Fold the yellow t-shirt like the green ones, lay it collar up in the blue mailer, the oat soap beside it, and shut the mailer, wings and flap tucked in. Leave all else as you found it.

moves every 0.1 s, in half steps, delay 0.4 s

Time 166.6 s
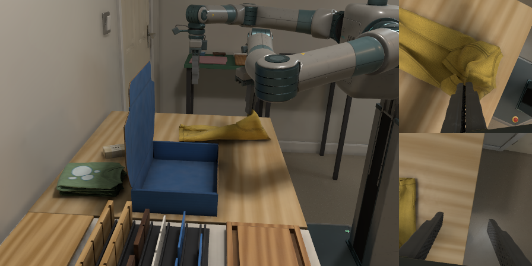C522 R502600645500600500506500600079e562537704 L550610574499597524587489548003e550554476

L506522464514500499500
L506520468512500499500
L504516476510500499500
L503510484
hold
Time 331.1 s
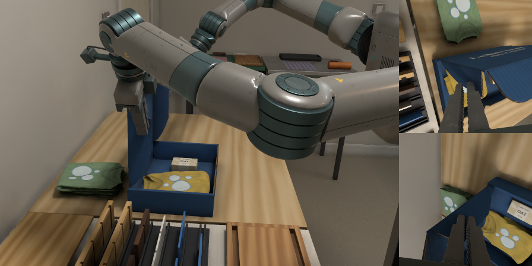C522 R477584534446574461583556492005e566508622 L470583459505588547509453588007e532542376

R516500497 L518502501e504500494
R522502497 L524504500
R530506496 L530508498
R534508496 L536510498
R536510496 L538512497
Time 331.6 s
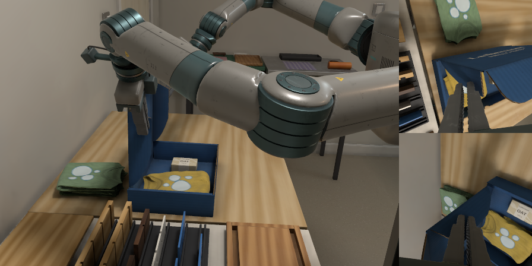C522 R477584534446574461583556492005e567508622 L470583459505588547509453588007e532542375

R536512496 L538512497
R536512496 L538514497
R536514496 L538516497
R536516498 L536518498
R536518496e502510506 L536518498
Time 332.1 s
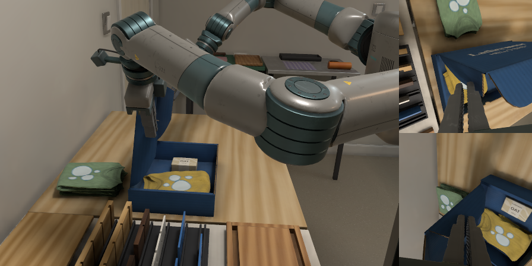C522 R482586533446574461582556492005e568509624 L475584458504588547509453588007e535543371

R536520496 L536520498
R534520496 L534520498
R534522496 L532522496
R532522496 L532522498
R532524496 L532522498
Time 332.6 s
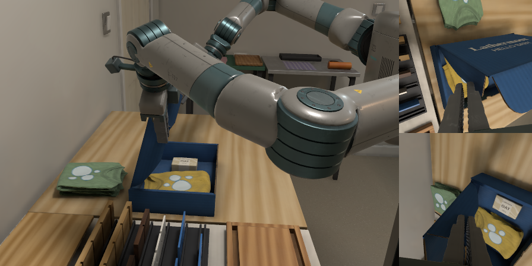C522 R489589533445574461582556492005e570512627 L482587458505588547510453588007e538545366

R530524496 L530524498
R530526496 L530524496
R528526496 L528526498
R528526496 L526526498
R526526496e496516500 L526528498
